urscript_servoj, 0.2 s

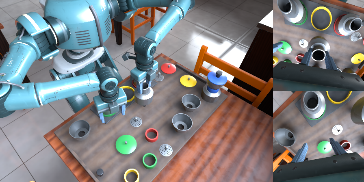R joints 98 45 -101 116 -87 83 -90, 402 -162 125, 0 0 -100, 35 94 0, 74. L joints 106 18 -104 103 -78 79 -98, 403 16 151, 1 0 -100, 0 100 0, 41. Torso joints 334. Base. Camera 785 -415 793, -46 46 -76, 71 70 0
servoj([1.7106, 0.7892, -1.7547, 2.0190, -1.5139, 1.4510, -1.5652]) # right
rq_move(83) # right
servoj([1.8441, 0.3064, -1.8099, 1.7949, -1.3567, 1.3704, -1.7038]) # left
rq_move(160) # left
set_torso([0.334])
set_base([0.000, 0.000, 0.0000])

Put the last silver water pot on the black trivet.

servoj([1.6818, 0.7741, -1.7552, 1.8386, -1.5261, 1.4489, -1.6926]) # right
servoj([1.8646, 0.3050, -1.7897, 1.9491, -1.3564, 1.3575, -1.5495]) # left
rq_move(252) # left
set_base([0.000, 0.000, 0.0001])
